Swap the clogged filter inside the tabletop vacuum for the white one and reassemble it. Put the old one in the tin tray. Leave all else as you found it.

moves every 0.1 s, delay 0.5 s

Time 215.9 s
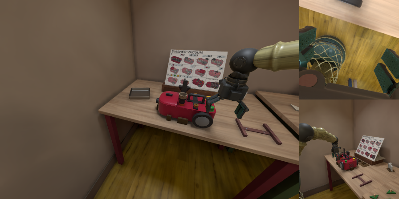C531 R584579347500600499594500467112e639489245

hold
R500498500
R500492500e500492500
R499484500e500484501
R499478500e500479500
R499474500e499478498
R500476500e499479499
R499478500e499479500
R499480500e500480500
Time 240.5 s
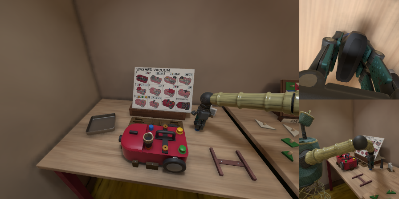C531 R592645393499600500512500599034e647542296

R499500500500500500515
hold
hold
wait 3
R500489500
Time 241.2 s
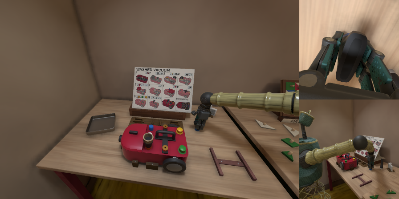C531 R592645393499600500512500599037e647542296

R499476499
R498464498500502500500e499483492
R495460497500504500500e499482491
R487465492500513500500e496479492
R478473484500522500500e493476493
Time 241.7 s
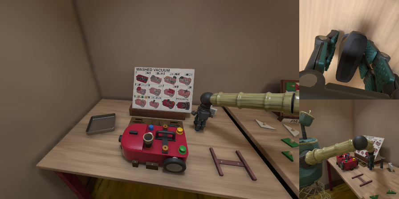C531 R592644393499600500512500599049e647541296

R470479479499529500500e490474495
R466481477499533500500e487472496
R465483476500534500500e485471495
R464483476500535500500e483471495
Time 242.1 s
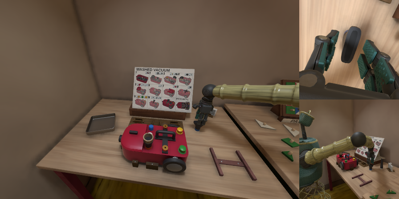C531 R589628391499600501522500597049e646533292

R465483476500535501500e481470495
R464484476500534501500e479469495
R464488475499535501500e476470496
R464493475499535501500e474471498
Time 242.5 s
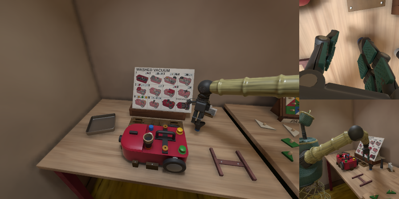C531 R577621383500600500559500581049e642524290

R467497477500531500500e474475499
R471500480500527500500
R479501486499520501500
R486500491499512501500
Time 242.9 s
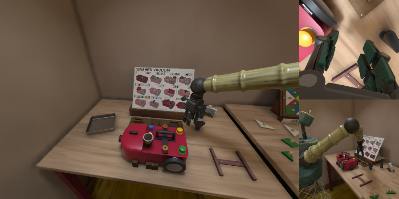C531 R561613372500600501592500539049e634510287

R494500496500506500500
R498500499
hold
hold
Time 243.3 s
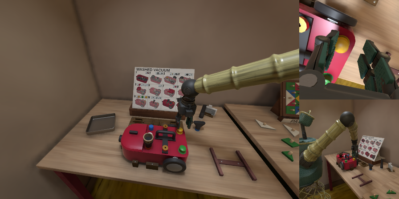C531 R548612363501600501600499495049e622498287

R500507499500500501500
R500513498499500501500e504508506
R500516499e503509508
R500516500
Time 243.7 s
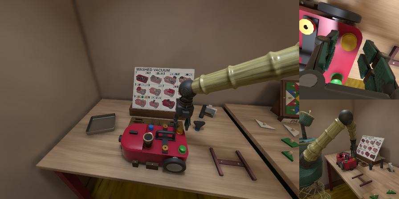C531 R545612361501600501599499487049e618495287

R500510500
hold
hold
R500499500500500500473
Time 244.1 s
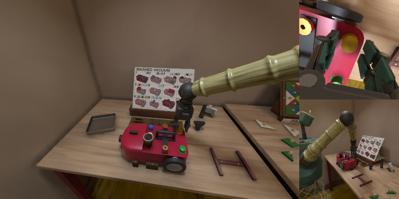C531 R545617361499600500599500487049e619497289

hold
hold
hold
hold
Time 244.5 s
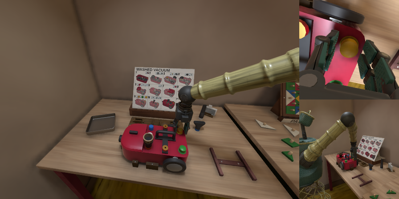C531 R546620361500600500599500487049e619498290

hold
R499497500
R499494500500500500490
R500495500
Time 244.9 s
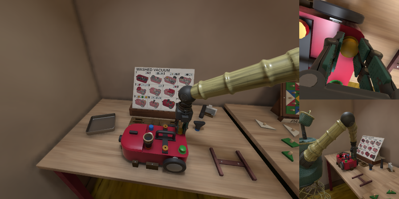C531 R546620361500600499599500487029e619498290

R500494500
R500493500
R500493500
hold
hold
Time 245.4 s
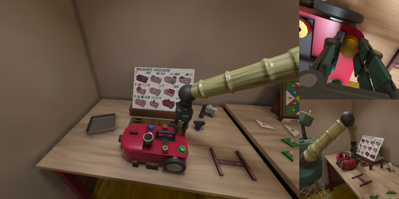C531 R545618361500600500599500487029e619497289

hold
R509496500
R520493501e516503489
R535499502e525508486
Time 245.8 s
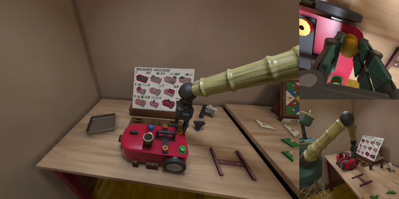C531 R546615361499600500599500487029e619496288

R546508503e529512484
R549514503e529514485
R549517503e527515487
R549519503e526516487
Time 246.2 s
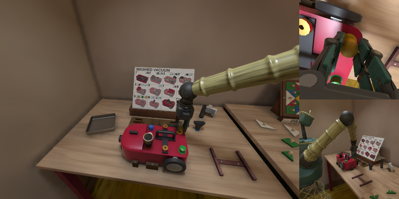C531 R547615361500600499599500487029e620496287

R549520503e525517487
R549519503e523517488
R548519502e522516488
R548519502e521517488
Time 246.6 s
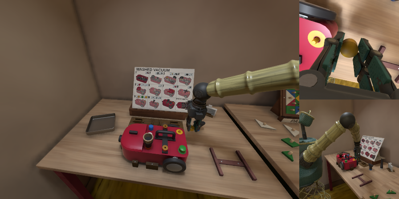C531 R568618362499600499599501487029e635503279

R549519503e520518488
R549519504e519518488
R548520503e517518490
R548519503e516518490
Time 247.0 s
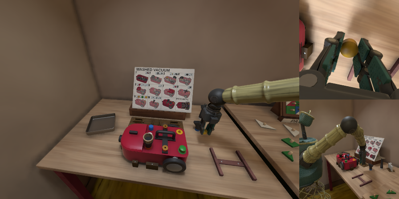C531 R587626363499600499599501487029e643509274

R549519502e516518490
R548519502e515518491
R547518503e513518493
R538518502e510516495
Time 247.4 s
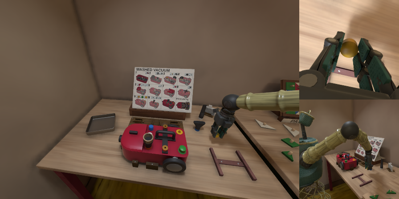C531 R609635364499600499599501487029e653518269

R527516502
R513512501
R502509501
hold
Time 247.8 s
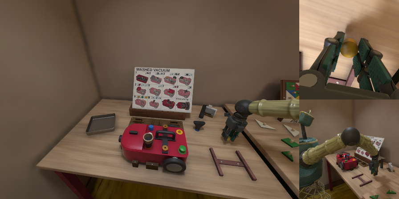C531 R630644365499600499599501487029e660527265

R499501500
hold
hold
R500500500
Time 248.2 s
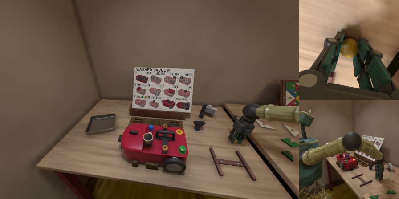C531 R643651366499600499599501487029e663532265

hold
R499500500
hold
R499500500500500500515
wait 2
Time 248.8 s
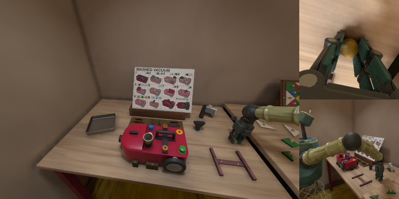C531 R643652366499600500599501487029e663532265

hold
hold
hold
hold
R499489500
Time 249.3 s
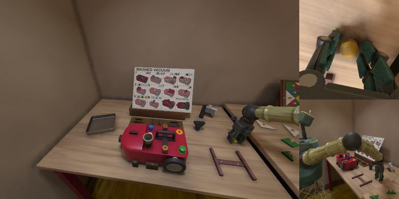C531 R643652366499600500599501487044e663532265

R495478498500500500505
R479474492
R462476486e495482492
R454478485e493481494
R452481484e491480496
R451482483e489480498
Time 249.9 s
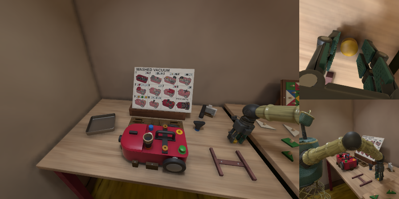C531 R643649366499600500599501487044e662532264

R450481483e488480499
R451481483e487480500
R451481483e486480502
R451481483e485480503
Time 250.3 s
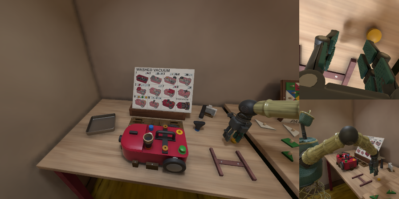C531 R627639360500600500599500487049e660524261

R451481483e484480504
R450482483e482480505
R451482484e481480505
R451481483e480481505
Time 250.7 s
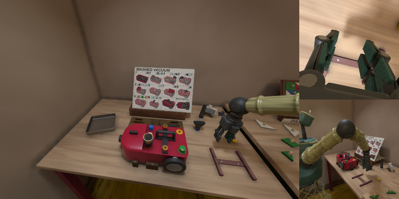C531 R603629352500600500599500487049e653512260

R451481483e479480506
R450483483e476480508
R449485483500500501500e475481510
R449491483e473483513
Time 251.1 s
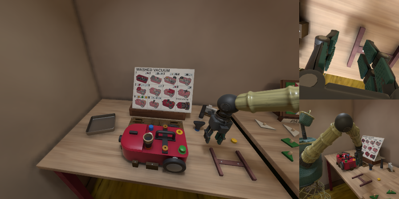C531 R584622346500600500599500487049e647505262

R451496483e471485516
R459499486e474489514
R470500490e481493511
R484500495
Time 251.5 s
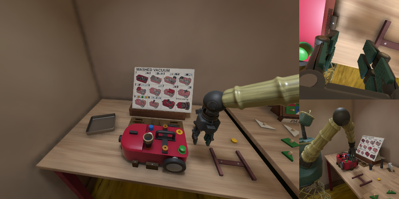C531 R563614338500600500599500487049e637495265

hold
hold
hold
hold
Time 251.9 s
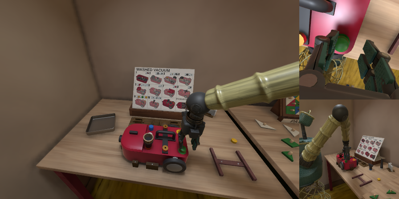C531 R544613331500600500599500487049e625488271

hold
R499507500
R499514500
R499516500
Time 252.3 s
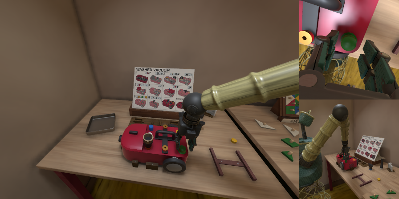C531 R541613331500600500599500487049e622487272

R500515500500500499500
R500509500
hold
hold
R500499499500500500473
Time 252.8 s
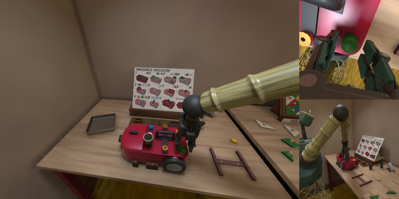C531 R541616331499600500599501487049e621488274

hold
R500500500
hold
hold
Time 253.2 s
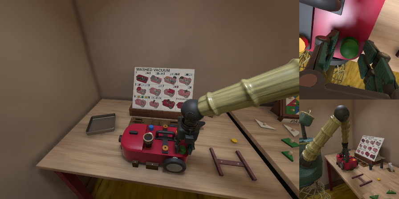C531 R541620331500600500599500487049e619488277

hold
R499497500500500500490e503502499
R499495500
R500495500
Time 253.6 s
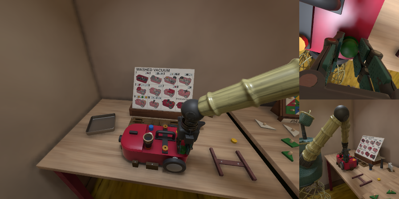C531 R541620330500600500599500487029e619488277

R499493501
R499492500
R500493500
hold
hold
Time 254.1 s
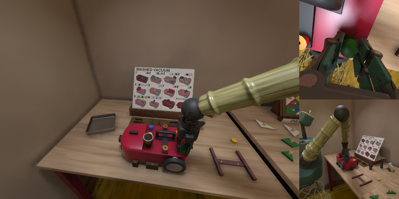C531 R541618330500600500599500487029e620488275

hold
R507496503500502500500
R516493507500505500500
R529497512500508500500e518506489
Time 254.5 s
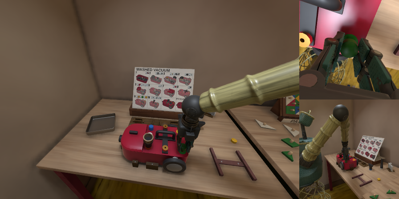C531 R541615331500600500599500487029e620487274

R538505516500510500500e521510491
R542513519500511500500e519511493
R543517519501511499500e516511496
R542518518501511499500e514511498
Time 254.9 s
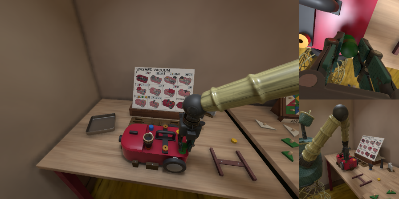C531 R545614332500600500599500484029e623487272

R541519518500512499500e513512500
R541520517500512499500e512513501
R541520518501512499500e512513502
R541520518501512500500
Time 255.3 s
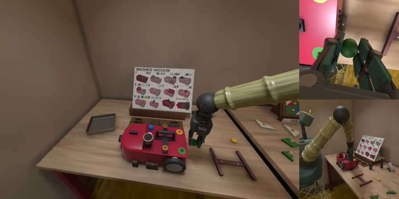C531 R560618339499600500595501470029e630491269

R541521518500512500500
R542521518500511499500
R541520518501511499500e510515504
R541519518501512499500e511517504
